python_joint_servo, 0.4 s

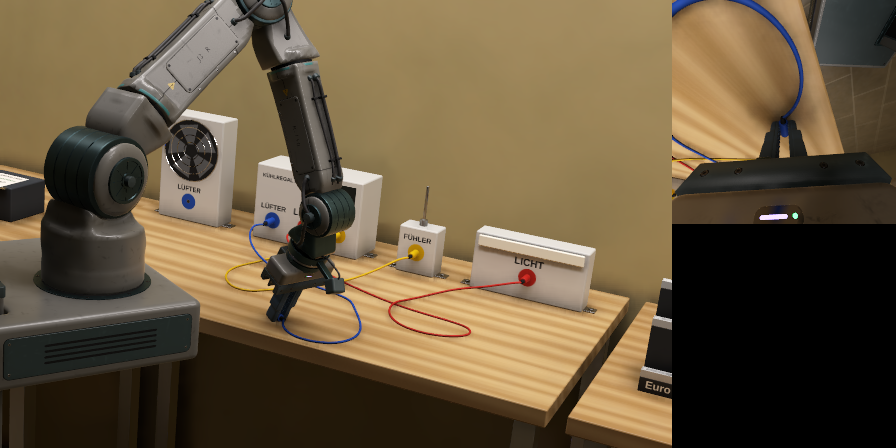R joints -20 46 -30 129 76 48 -172, 420 58 15, -6 43 -90, -99 -13 0, 11. Torso joints 544. Base. Camera -555 -1428 684, 56 78 -27, 82 -56 9
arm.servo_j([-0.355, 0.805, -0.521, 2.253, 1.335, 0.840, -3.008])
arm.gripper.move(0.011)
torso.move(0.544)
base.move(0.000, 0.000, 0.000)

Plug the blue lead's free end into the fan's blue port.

arm.servo_j([-0.485, 0.672, -0.506, 2.321, 1.376, 0.767, -2.798])
arm.gripper.move(0.000)
